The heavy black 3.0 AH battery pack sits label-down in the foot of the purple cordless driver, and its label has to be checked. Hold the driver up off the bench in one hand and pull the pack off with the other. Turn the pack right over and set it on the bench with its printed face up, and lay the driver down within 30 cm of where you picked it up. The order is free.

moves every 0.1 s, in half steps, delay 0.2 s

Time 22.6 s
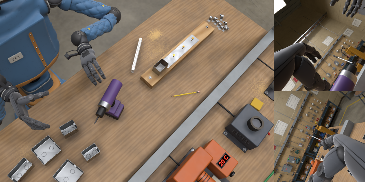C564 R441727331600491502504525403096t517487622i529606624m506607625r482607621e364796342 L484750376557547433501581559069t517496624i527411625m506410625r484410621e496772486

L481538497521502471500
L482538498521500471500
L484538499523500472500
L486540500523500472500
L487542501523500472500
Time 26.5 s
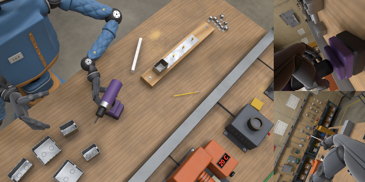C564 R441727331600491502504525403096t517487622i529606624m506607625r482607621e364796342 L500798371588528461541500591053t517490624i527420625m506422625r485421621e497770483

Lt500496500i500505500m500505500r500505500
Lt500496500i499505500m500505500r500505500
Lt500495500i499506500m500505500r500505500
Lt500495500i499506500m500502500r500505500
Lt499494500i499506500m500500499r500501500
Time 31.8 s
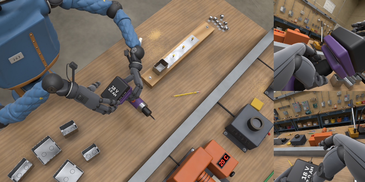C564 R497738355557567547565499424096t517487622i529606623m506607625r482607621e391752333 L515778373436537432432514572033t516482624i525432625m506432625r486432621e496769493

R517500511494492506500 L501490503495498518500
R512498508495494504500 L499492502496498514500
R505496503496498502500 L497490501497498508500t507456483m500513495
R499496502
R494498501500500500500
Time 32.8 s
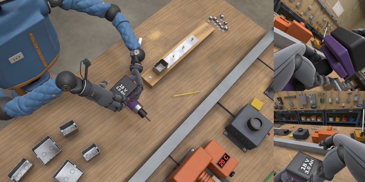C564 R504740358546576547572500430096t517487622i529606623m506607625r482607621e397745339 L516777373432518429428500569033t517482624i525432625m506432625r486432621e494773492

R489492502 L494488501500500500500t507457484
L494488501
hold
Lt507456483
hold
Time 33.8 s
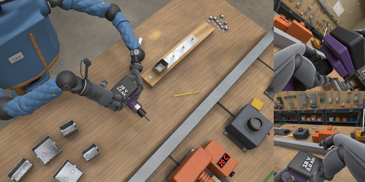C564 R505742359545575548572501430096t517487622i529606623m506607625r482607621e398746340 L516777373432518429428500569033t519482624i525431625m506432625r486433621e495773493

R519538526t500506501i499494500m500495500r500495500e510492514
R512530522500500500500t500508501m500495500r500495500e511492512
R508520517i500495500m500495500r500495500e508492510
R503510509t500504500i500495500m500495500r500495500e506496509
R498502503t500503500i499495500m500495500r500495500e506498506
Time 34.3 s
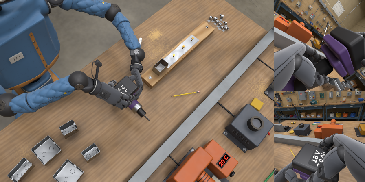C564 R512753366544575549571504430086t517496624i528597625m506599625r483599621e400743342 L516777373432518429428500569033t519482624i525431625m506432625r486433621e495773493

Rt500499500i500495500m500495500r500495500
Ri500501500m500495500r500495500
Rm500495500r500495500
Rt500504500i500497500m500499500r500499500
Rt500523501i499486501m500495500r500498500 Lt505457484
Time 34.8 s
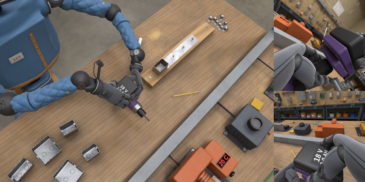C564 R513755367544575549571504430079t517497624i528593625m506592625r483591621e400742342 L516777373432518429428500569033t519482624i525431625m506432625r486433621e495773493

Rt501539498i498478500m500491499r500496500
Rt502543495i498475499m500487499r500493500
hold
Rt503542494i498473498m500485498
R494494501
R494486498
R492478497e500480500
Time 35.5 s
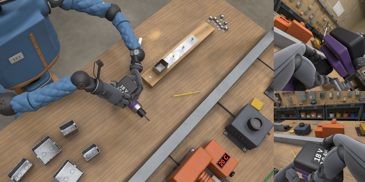C564 R513755367544575549571504430072t517503624i528591625m506591624r483591621e400742342 L516777373432518429428500569033t519482624i525431625m506432625r486433621e495773493

R489472495e498474496
R488466492e498472496
R490462493e498472499
R490458493e497468498 Lt503456483m500513494
R488454492t503542494i498474498m500486499r500494500e495470497
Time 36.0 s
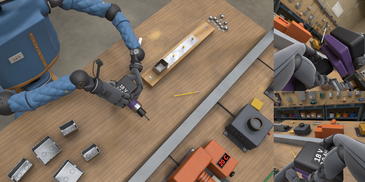C564 R512752366544575549571505430072t516503624i528591625m506591624r483591621e400739341 L515775372432517429428501569033t520482624i525431625m506432625r486434620e495772492

R488452490e497470498
R486446488 Lt502457484m500513495
R487442487
R487456491
R489472498
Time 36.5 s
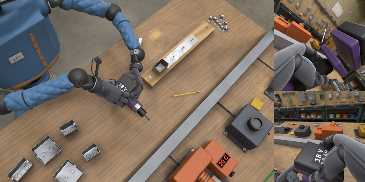C564 R511745365545575549571504429072t514503624i528591625m506592625r483592621e399733340 L516777373432518429428500569033t519482624i525432625m506432625r486433621e495772492

R492480497
hold
hold
hold
R485510505499502502500 L509502497502502494500
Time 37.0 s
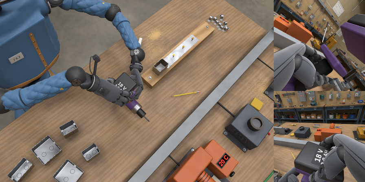C564 R511741364544575549571504430072t514503624i528591625m506592625r483592621e398730340 L516777373432517429428500569033t519482624i525431625m506432625r486433621e495773493

R475526505495506504500 L524512492504502491500
R466540504494510506500 L538522486508502488500
R461546505494510506500 L544528483510504485500e508494441
R457556508493510507500 L544538481513506480500e507490431
R454562508493512507500 L539542477515506477500e506486425
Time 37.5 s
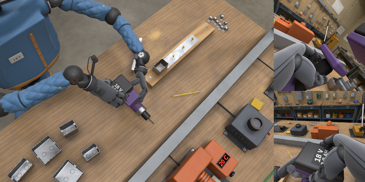C564 R506749365544578544567504426072t514503624i528591625m506592625r483592621e396732337 L523782370432524431429502571033t519482624i525432625m506432625r486433621e495774487

R451564509492514509500 L525538476516506475500e503484433
R451566509492514509500 L508532477517504473500e502484449
R453564510492512509500 L493526478517504473500e500486467
R453566510492512509500 L482520481517502473500e505484482
R457568508493512507500 L474522481521500475500e506484487
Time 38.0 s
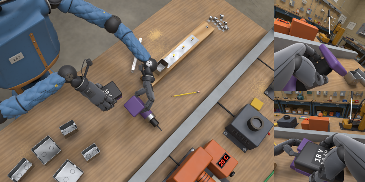C564 R495768366543584533557503418072t514503624i528591625m506592625r483592621e392739332 L531795364435547440434505575033t518482624i525432625m506432625r486433621e496771471

R462570506493510507500 L471522479521498478500e508482488
R465570506495508508500e499530502 L467524474523498479500e506478483
R468572505496508507500e498532503 L468526476523498479500e506480476
R471574505495508504500e498536506 L471528479522500481500e501478472
R475574505495506504500e499538509 L473530480522498481500e502478468
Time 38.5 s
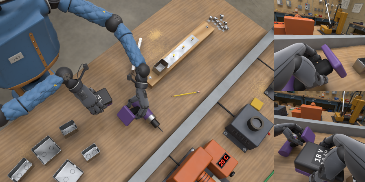C564 R484789368540589523548501412072t514503624i528591625m506592625r483592621e390748332 L524803358448571452436505576033t518482624i525432625m506432625r486432621e498766469

R482570505498504503500e499536509 L475530484520498480500e502482468
R487564501498504503500e499534509 L477530485519498482500e499486466
R493554500e499530509 L482526488517498485500e496490466
R494546501e497526508 L484520492516498487500e496492466
R496536502e498520506 L484518495514498490500e493496471
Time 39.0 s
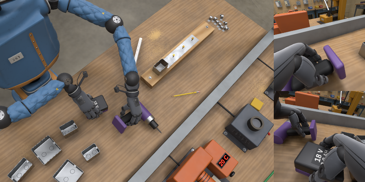C564 R480810369538591518544500410072t514503624i528591625m506592625r483592621e390758334 L519813353464587467435503576033t518482624i525432625m506432624r486432621e498760462

R496526502e498516506 L486516496510498492500e493500474
R497514501e499510504 L489512498506498494500e495502478
R496510499e499506502 L491506499504498498500e498502482
Re500506500 Le495504485
hold
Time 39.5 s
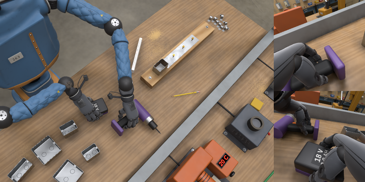C564 R480818369538591518544499410072t514503624i528591625m506591625r483592621e389763335 L517818351474593475435502576033t517482624i525432625m506432624r486432621e497758457

L496502499501500503500
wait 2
R497510501t503532497i499481499m500490499r500495500 L493508500t505467491i499517495m500511497r500503499
R497508501t501511501i500494501m500496500r500498500 L493506500t502488498i500506499m500504499r500501500
R496504499t500499500i500501500m500501500r500501500 L493504500t500501500i500499500m500499500r500499500
R496502499i500501500m500501500r500502500 L493500500t500501500i500499500m500499500r500499500
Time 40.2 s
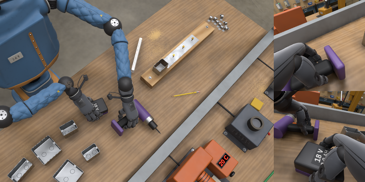C564 R480818369539591517544498410072t514502624i528591625m506591625r483591621e389763336 L517818351474594476435502576034t517482624i525432625m506432624r485432620e497758456

R494496498t500499500i500502500m500502500r500502500 L494494501t500501500i500498500m500498500r500498500
R489486498t500499500i500502500m500502500r500503500 L499484504t500501500i500498500m500498500r500497500
R484472495t500496500i501506500m500506500r499506500 L503468509t500504499i501495499m500495500r499494500
R479456491t502489498i501507500m500511500r499511500e487478480 L508452513t500507499i501490499m500489500r499490500
R473442487i501508500m500512500r499508500e483466472 L513440516t500509500i501486500m500485501r499486500
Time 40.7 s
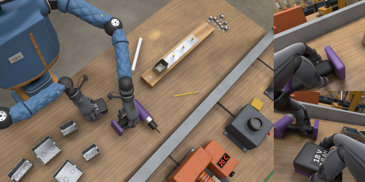C564 R479816368538591518544500410079t514498623i528594625m506594625r483595621e389763335 L518817352473593476435500576040t517485624i526428625m506429624r485428621e497758457

R468434484t502493499i501506499r499506500e478462469 L519430522i501488500r499489500
R465430477i500505499r500504500e473464468 L523426527m500494500
R464430474e470460466 L525428531i500498500
R467438474r500501500 L525436528t500499500
R470446476 L521444526t500499500
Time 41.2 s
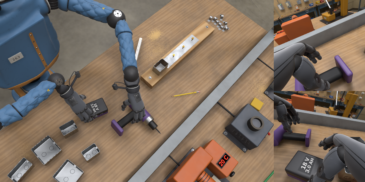C564 R471800363538591518544500410096t516487622i529605624m506607625r482607621e383754327 L523800357473593476435501576065t517495624i527413624m506413625r484413621e500751463

R477456480 L517454521
R481466485 L512464518
R488480492 L506478509
L501490503
hold
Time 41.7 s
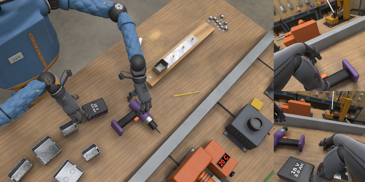C564 R465788358538591518544500410096t516487622i529606623m506607625r482607621e377747321 L529788363473593476435501576064t517494624i527413625m506413624r484413621e502745468

hold
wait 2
L497500501
R500498500 Le499494494
hold
hold
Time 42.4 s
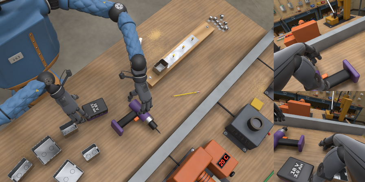C564 R465788358538591518544500410096t516487622i529606623m506607625r482607621e376747321 L529788363473593476435500576064t517494624i527413625m506413624r484413621e502745468

L496498502
hold
hold
L497496501
hold
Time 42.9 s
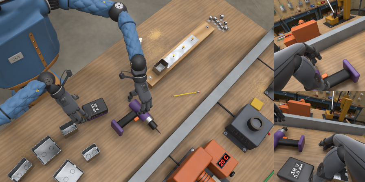C564 R466788358538591518544500410096t516487622i529606623m506607625r482607621e376747321 L529788363473593476435500576064t517494624i527413625m506413624r484413621e502744468

hold
hold
hold
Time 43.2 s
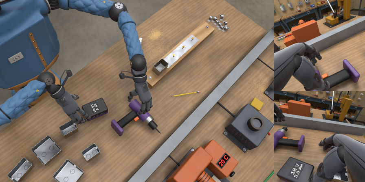C564 R466788358538591518544500410096t516487622i529606623m506607625r482607621e376747321 L529788363473593476435500576064t517494624i527413625m506413624r484413621e502744468

R497498501
done
